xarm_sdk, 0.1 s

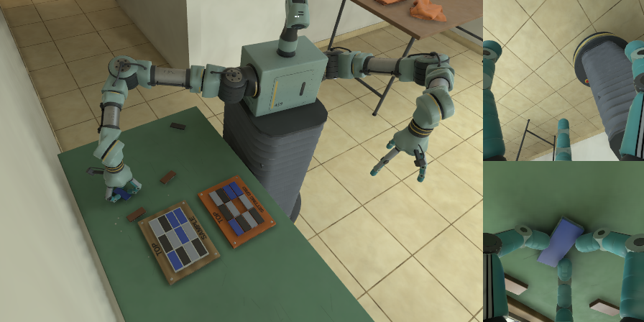R 137 -669 803, 0 0 -100, -57 82 0, 31, tips 0 -26 133, 19 13 131, -18 12 131. L 533 129 1077, 0 0 -100, 0 -100 0, 142, tips 0 82 147, 71 -41 147, -71 -41 147. Base. Camera 910 -632 1830, -56 32 -76, 41 91 8
right.set_servo_cartesian([137.5, -669.3, 803.1, -180.0, 0.0, -145.2])
right.set_gripper_position(185)
right.move_thumb(0.0, -25.6, 132.6)
right.move_index(19.4, 12.6, 131.3)
right.move_middle(-17.9, 12.2, 131.5)
left.set_servo_cartesian([532.9, 128.9, 1077.2, 180.0, 0.1, 0.0])
left.set_gripper_position(850)
left.move_thumb(0.0, 82.0, 146.6)
left.move_index(71.1, -41.1, 146.5)
left.move_middle(-71.1, -41.1, 146.5)
base.move(0.0, 0.0, 0.0)

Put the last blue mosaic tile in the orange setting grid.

right.set_servo_cartesian([139.4, -666.8, 817.4, -180.0, 0.0, -145.2])
right.set_gripper_position(97)
right.move_thumb(0.0, -22.2, 131.3)
right.move_index(18.7, 10.7, 130.9)
right.move_middle(-17.2, 10.2, 130.3)
left.set_servo_cartesian([532.8, 128.9, 1077.4, 180.0, 0.1, 0.0])
base.move(0.0, 0.1, 0.0)
